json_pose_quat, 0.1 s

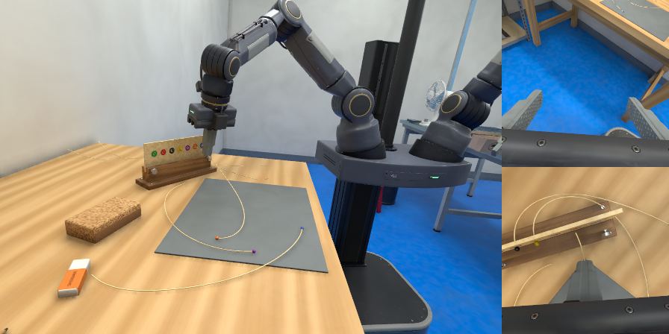R 237 -660 879, -17 -12 -98, -53 85 -1, 0. L 408 76 937, 32 -73 -60, -88 -46 10, 110. Camera 963 -636 1077, -94 12 -31, 11 99 7
{"right": {"position": [0.237, -0.660, 0.879], "rotation": [0.101, 0.275, -0.955, 0.033], "gripper": 0.000}, "left": {"position": [0.408, 0.076, 0.937], "rotation": [0.267, 0.777, -0.446, 0.356], "gripper": 0.110}}

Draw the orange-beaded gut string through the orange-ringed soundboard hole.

{"right": {"position": [0.235, -0.661, 0.880]}, "left": {"rotation": [0.267, 0.776, -0.446, 0.357]}}
